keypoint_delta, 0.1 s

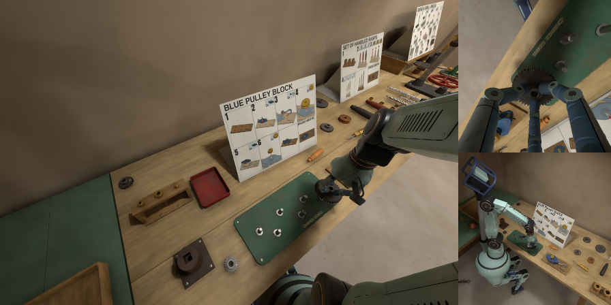R 326 467 231, 2 100 0, -66 1 75, 18, tips 0 -17 146, 15 8 145, -15 9 145. Base. Camera 557, 0 78 63, 100 0 0

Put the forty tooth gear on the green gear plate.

R501504500490500511510500489t500525485i472484478m530483476 B500500500
